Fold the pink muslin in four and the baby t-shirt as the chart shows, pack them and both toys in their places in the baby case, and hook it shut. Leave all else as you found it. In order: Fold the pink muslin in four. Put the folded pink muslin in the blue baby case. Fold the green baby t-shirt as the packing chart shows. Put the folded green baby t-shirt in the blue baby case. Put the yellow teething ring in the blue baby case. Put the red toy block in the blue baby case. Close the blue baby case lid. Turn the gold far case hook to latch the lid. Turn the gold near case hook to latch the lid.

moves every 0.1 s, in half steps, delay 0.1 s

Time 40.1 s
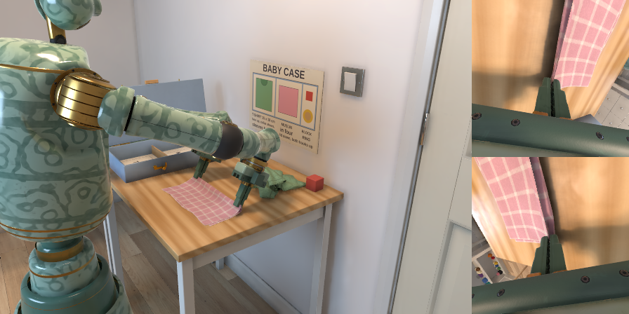C521 R504644510459587472571549550002e494573466 L466644565460587471429451450002e417580573

R503500501
L500500500
hold
hold
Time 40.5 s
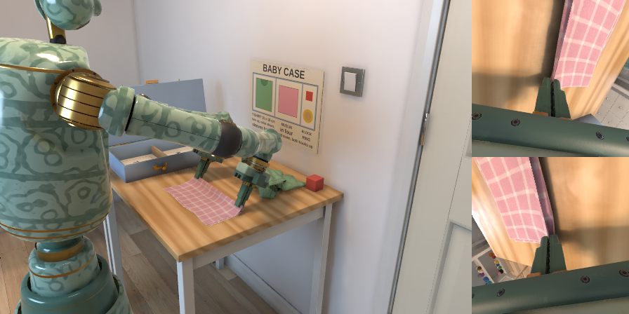C521 R504644511459587472571550550002e494573467 L466644565459587471429450450002e419579571

hold
R499498498500500500510 L498498501500500500510
R499498498500500500507 L498498501500500500506
hold
hold
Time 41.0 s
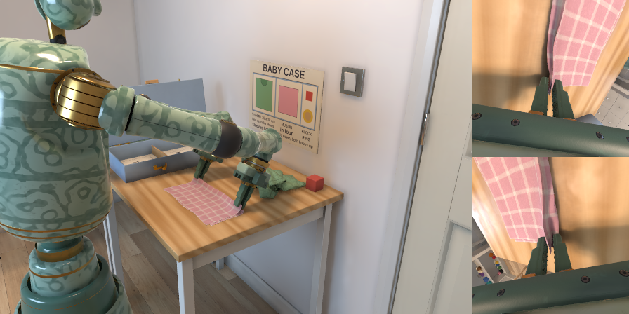C521 R504644511459587472571550550008e494573467 L466644565459587471429450450007e418579572

R498500501500500500497
hold
R498500501500500500506
hold
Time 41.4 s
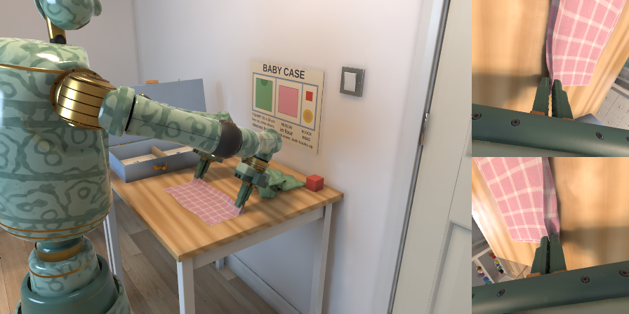C521 R504645511459587472571550550002e494573467 L466644565459587471429450450007e418579572

hold
hold
R499498498500500500508 L500500500500500500508
hold
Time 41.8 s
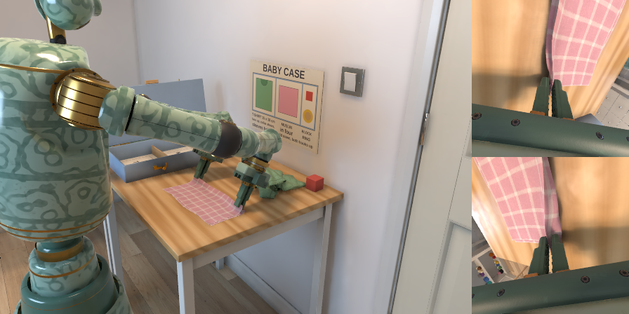C521 R504645511459587471571550550015e494573467 L466644565459587471429450450015e419579571

R500498500 L500498500
hold
R500498500500500500507 L500498500500500500508
R500498500 L500498500
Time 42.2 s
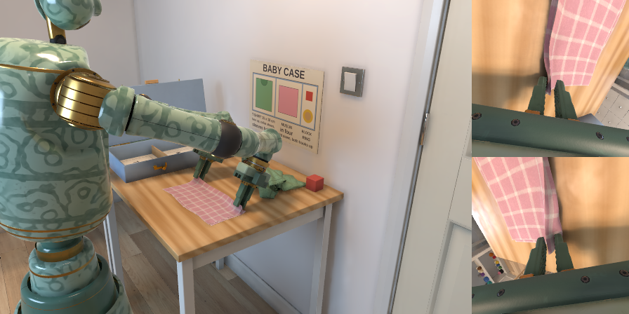C521 R504644511459587471571550549022e494573467 L466644565459587471429450450023e419579571

R500496500 L500496500
R501494502 L501494502
R503490503502500499504 L503490503501500497503
R508486504501500497500 L508486504
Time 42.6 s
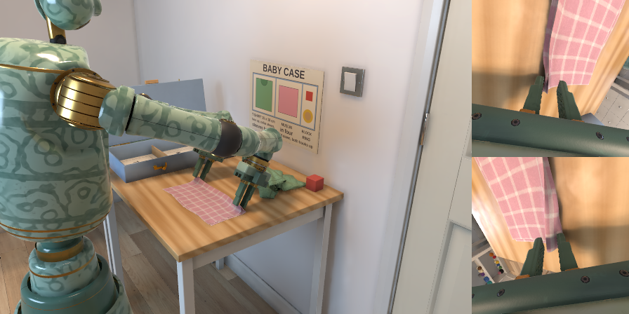C521 R505643511459587472571550550026e494572467 L467643565460587471429451450026e419579572

R510482505503500497500 L508482505503500497500
R509478507502500495500 L511478507503500497500
R509476507502500495504 L509476507502500495505
R508476505502500495500 L508476505502500495500
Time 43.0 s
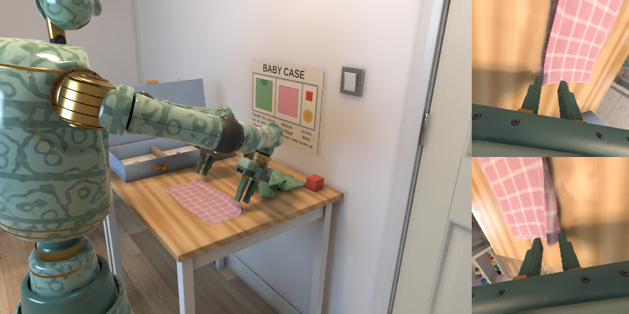C521 R507639513462589473573546551030e495570467 L469638567462588473428453449031e419577573

R505476502504500494500 L506476504504500494500
R503476501502504493500 L500476500506496494500
R500474500501510491504 L494476496509490495503
R500470500498518490500 L489476493512482493500
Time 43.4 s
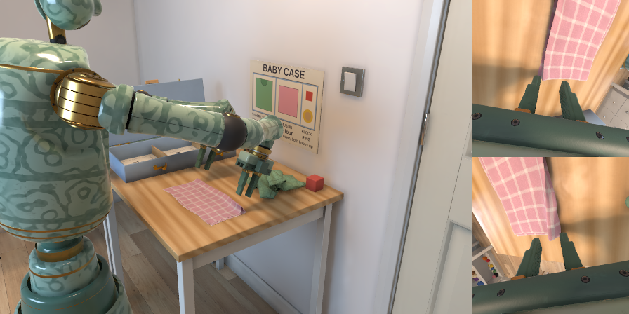C521 R508635513465590475576543550034e496568464 L470634567466591476427458446034e417577577

R500470500498522488500 L486474490514478493500
R501470502498524488500 L483472487516476490500
R500470500498524488504e504498477 L481472488516476490504e466506536
R500472500498522488500 L481476488516478490500
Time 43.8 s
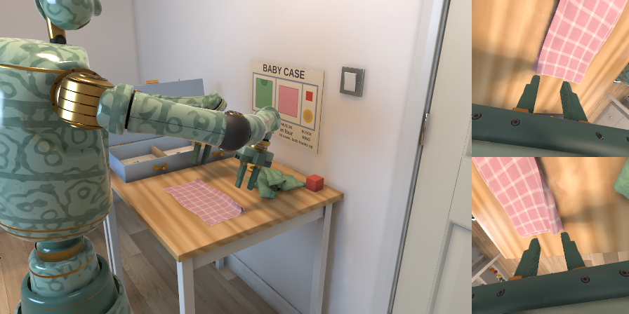C521 R508628514470593480587535535038e499566458 L466628565477596483436471429038e408579587

R500478500498520488500 L483480489512480493500
R500482500498516490500 L487484492509484495500
R500488500500510494500 L492488495507488495500
hold
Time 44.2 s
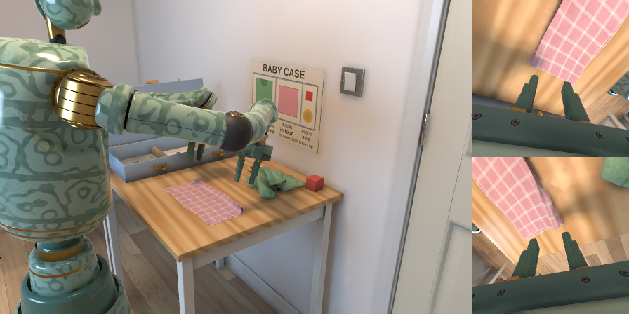C521 R508624514475595482593529524038e500565456 L464625563483598488444480420038e404578591

R499498498500502500503 L497498499500498500503
hold
hold
hold
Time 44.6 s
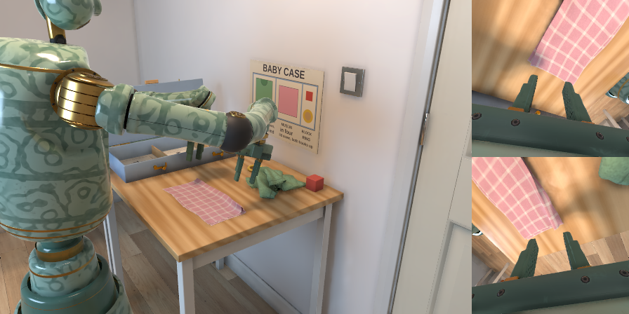C521 R508624514475595482593529523041e500565455 L464624563483598488445480419041e404578591

hold
R498500501499502498500 L499500496502498499500
R497500503499506498500 L497500491504494499500
R494500506497512499500 L493500486503490497500
R493502509497516497503 L491502480504484494503
R491504512496520495500 L486504473505480492500
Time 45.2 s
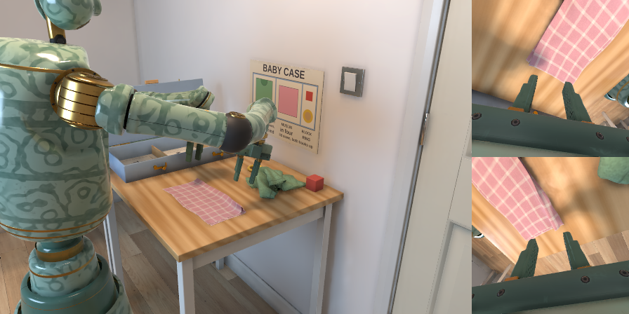C521 R508625514475595483594528519041e499565456 L463625562485598489448482417041e404578592

R490504514495524493500 L485504469507476491500
R486506516495530493500 L485504465507472491500
R485506518495532493500 L484506461507470489500
R485508518495532491500 L484506461509468488500
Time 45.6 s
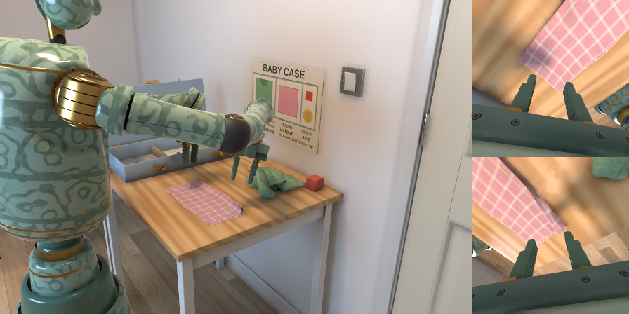C521 R505626518476596484597524498044e498568458 L460626555494600492464491407044e400580593

R486506520495534491500 L484506461509468488503e494514496
R484508521493534492503 L486506460509468488500
R486510520493534492500 L488508460509468488500
R484510521495532491500e494506513 L491508463509468488500
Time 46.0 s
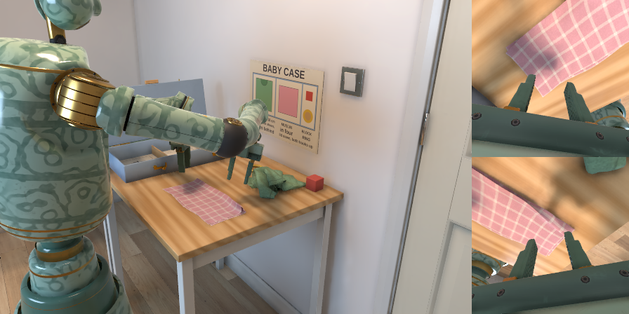C521 R503628522478596485595517473044e496571461 L457627546503600499486499401047e400583592

R483510519495532493504e496502512 L492508467509468488500
R485510518495528493500e495502515 L498506471507472491500
R485510518496524495500e493502515 L502508476505474492500
R483512519496522495500e495502515 L504510477504476492500
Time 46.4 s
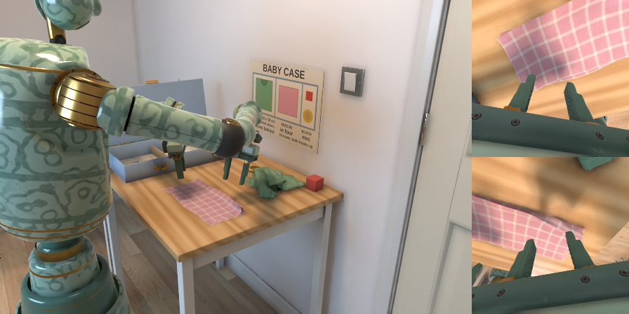C521 R499630526480597486588511453048e495571464 L457629540510599506508505400047e403583589

R483514519496522495500e492506513 L506512476500476494503
R482516519498522494500 L508518476498476494500
R478520521499522496500 L511520477498476494500
R475524520499522496500 L512524474498476494500
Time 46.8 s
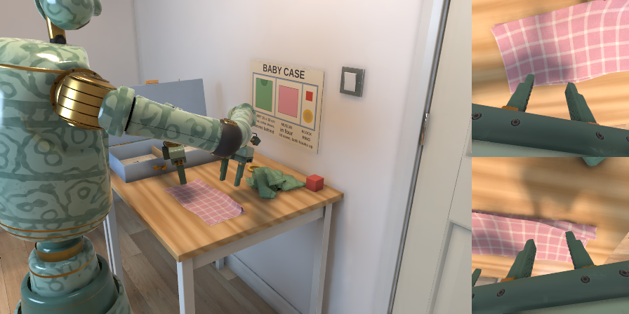C521 R496634530481597487579507439048e493574467 L458633535513599509526505404050e405586585

R476524521496522495500e488508519 L512524474498476494500
R475526520496522495500e488506519 L512526474498476494500
R476524521499520496500 L513526476500478494500
R476524517499518496500 L511526477500480494500
